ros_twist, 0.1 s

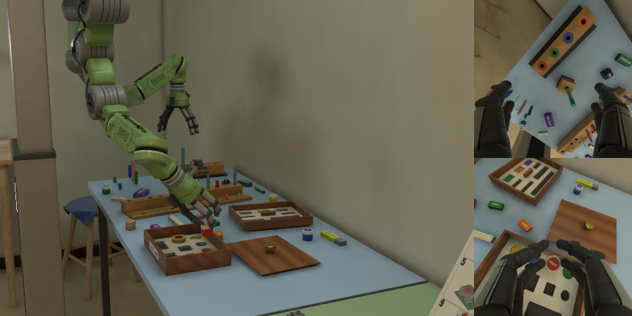R 289 -438 102, 63 12 -77, 37 -92 16, 10, tips 18 -13 147, 18 13 147, -18 20 149, -18 -21 149. L 437 328 209, 0 0 -100, 68 -73 0, 126, tips 18 74 147, 18 -74 147, -18 -74 147, -18 74 147. Base. Camera -186 -1762 572, 38 90 -21, 92 -39 1

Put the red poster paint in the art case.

right_twist: {linear: {x: -0.003, y: -0.006, z: -0.038}, angular: {x: 0.00, y: 0.00, z: 0.00}}
right_gripper: {position: 0.010}
right_thumb: {thumb_x: 0.000, thumb_y: 0.000, thumb_z: 0.000}
right_index: {index_x: 0.000, index_y: 0.000, index_z: 0.000}
right_middle: {middle_x: 0.000, middle_y: 0.000, middle_z: 0.000}
right_ring: {ring_x: 0.000, ring_y: 0.000, ring_z: 0.000}
left_twist: {linear: {x: 0.000, y: 0.000, z: 0.000}, angular: {x: 0.00, y: 0.00, z: 0.00}}
left_gripper: {position: 0.126}
left_thumb: {thumb_x: 0.000, thumb_y: 0.000, thumb_z: 0.000}
left_index: {index_x: 0.000, index_y: 0.000, index_z: 0.000}
left_middle: {middle_x: 0.000, middle_y: 0.000, middle_z: 0.000}
left_ring: {ring_x: 0.000, ring_y: 0.000, ring_z: 0.000}
cmd_vel: {linear: {x: 0.000, y: 0.000}, angular: {z: 0.00}}
